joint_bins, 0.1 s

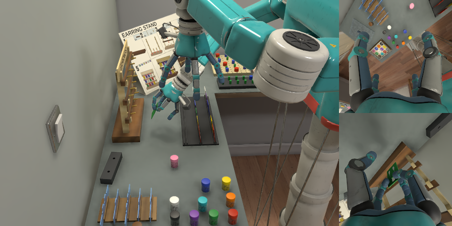R joints 41 47 -63 99 21 -65 78, 535 -262 118, 62 -6 -79, 77 -15 62, 56, tips 0 -58 123, 0 0 118, 0 11 123, -30 0 123. L joints 91 42 -62 92 -81 102 -19, 457 120 428, 0 0 -100, 1 -100 0, 126, tips 0 73 123, 73 0 123, 0 -73 123, -73 0 123. Torso joints 590. Base. Camera 559 861 812, -5 -84 -54, -100 8 -3

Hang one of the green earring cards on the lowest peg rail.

133 123 127 113 129 136 126 82 128 128 128 128 128 128 128 128 128 128 128 128 128 128 128 128 128 128 128 255 128 128 128 128 128 128 128 128 128 128 128 128 128 128 128 128
